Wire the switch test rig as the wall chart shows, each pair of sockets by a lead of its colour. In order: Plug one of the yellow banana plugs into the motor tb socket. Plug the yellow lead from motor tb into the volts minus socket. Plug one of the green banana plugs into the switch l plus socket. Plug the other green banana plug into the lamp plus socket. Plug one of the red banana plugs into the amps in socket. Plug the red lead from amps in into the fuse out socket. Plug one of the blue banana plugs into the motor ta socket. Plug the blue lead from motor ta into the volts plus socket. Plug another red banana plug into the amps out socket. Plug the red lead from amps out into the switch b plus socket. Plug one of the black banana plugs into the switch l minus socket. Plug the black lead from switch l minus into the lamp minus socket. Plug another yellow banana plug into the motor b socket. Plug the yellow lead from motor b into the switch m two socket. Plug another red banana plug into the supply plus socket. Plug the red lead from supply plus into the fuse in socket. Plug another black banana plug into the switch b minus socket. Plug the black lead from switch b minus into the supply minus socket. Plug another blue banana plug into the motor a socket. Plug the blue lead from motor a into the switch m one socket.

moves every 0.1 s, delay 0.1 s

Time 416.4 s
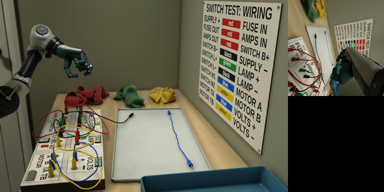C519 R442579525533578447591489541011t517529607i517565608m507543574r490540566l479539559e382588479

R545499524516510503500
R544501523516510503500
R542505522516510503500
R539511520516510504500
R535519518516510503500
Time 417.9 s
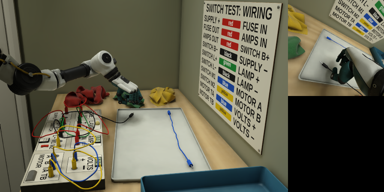C519 R484619547501600507599500483011t517529607i517565608m507543574r490540566l479539559e395574498

hold
hold
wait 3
R499498499
R499497498
hold
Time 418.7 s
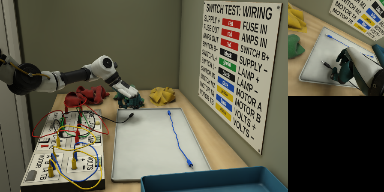C519 R484621547501600508598500482011t517529607i517565608m507543574r490540566l479539559e394574498

hold
hold
R497506501500504499500
R496513502501509499500
R495518503501510500500
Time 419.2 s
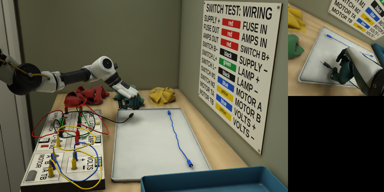C519 R484624547502600508597500477011t517529607i517565608m507543574r490540566l479539559e393574500

R497516503500509499500
R497515501
R498511501500502499500
R499507499
R499503499
